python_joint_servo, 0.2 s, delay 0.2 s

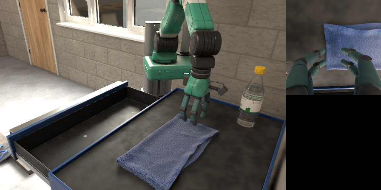R joints 3 42 82 0 56 44, 619 -26 170, 0 0 -100, 69 -73 0, 40, tips 18 -28 147, 18 28 147, -18 28 146, -18 -28 147. Torso joints 839. Camera 1226 -297 572, -88 13 -45, 14 99 2
arm.servo_j([0.045, 0.730, 1.425, -0.002, 0.983, 0.769])
arm.gripper.move(0.040)
arm.move_thumb(0.018, -0.028, 0.147)
arm.move_index(0.018, 0.028, 0.147)
arm.move_middle(-0.018, 0.028, 0.146)
arm.move_ring(-0.018, -0.028, 0.147)
torso.move(0.839)

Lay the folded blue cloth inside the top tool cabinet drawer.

arm.servo_j([0.040, 0.762, 1.471, -0.002, 0.906, 0.775])
arm.move_thumb(0.019, -0.028, 0.147)
arm.move_ring(-0.018, -0.029, 0.147)
